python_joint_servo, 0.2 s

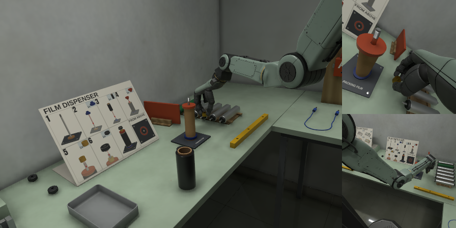R joints -21 23 68 15 -58 -25, 657 289 99, -1 0 -100, 74 67 -1, 15, tips 20 39 148, 31 73 150, 7 72 149, -13 52 68. Torso joints 801. Camera -444 449 538, 93 0 -37, -3 -100 -8
arm.servo_j([-0.365, 0.407, 1.193, 0.264, -1.015, -0.438])
arm.gripper.move(0.015)
arm.move_thumb(0.020, 0.039, 0.148)
arm.move_index(0.031, 0.073, 0.150)
arm.move_middle(0.007, 0.072, 0.149)
arm.move_ring(-0.013, 0.052, 0.068)
torso.move(0.801)

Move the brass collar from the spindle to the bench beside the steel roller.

arm.servo_j([-0.366, 0.426, 1.023, 0.282, -0.856, -0.481])
arm.gripper.move(0.000)
arm.move_thumb(0.021, 0.053, 0.143)
arm.move_index(0.029, 0.063, 0.146)
arm.move_middle(0.008, 0.065, 0.146)
